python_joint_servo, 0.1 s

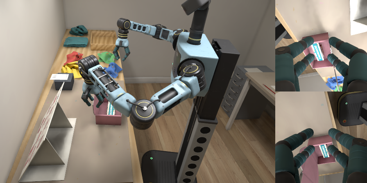R joints 59 65 -48 111 90 -100 -131, 442 -271 1056, 2 17 -98, -99 12 1, 25, tips 19 -21 131, 19 21 131, -19 21 131, -19 -21 131. L joints 66 46 -53 94 83 -105 -145, 500 216 1045, -4 -16 -99, 99 -13 -1, 26, tips 18 21 132, 19 -21 131, -19 -21 131, -19 21 131. Torso joints 752. Base. Camera 283 997 1669, 2 -82 -57, -99 -8 8
right.servo_j([1.037, 1.135, -0.836, 1.941, 1.572, -1.744, -2.285])
right.gripper.move(0.025)
right.move_thumb(0.019, -0.021, 0.131)
right.move_index(0.019, 0.021, 0.131)
right.move_middle(-0.019, 0.021, 0.131)
right.move_ring(-0.019, -0.021, 0.131)
left.servo_j([1.144, 0.804, -0.921, 1.643, 1.440, -1.826, -2.530])
left.gripper.move(0.026)
left.move_thumb(0.018, 0.021, 0.132)
left.move_index(0.019, -0.021, 0.131)
left.move_middle(-0.019, -0.021, 0.131)
left.move_ring(-0.019, 0.021, 0.131)
torso.move(0.752)
base.move(0.000, 0.000, 0.000)

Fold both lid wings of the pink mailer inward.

right.servo_j([1.088, 1.001, -0.871, 1.838, 1.521, -1.782, -2.330])
right.move_thumb(0.019, -0.020, 0.131)
right.move_index(0.019, 0.020, 0.131)
right.move_middle(-0.019, 0.020, 0.131)
right.move_ring(-0.019, -0.020, 0.131)
left.servo_j([1.153, 0.776, -0.917, 1.622, 1.428, -1.820, -2.401])
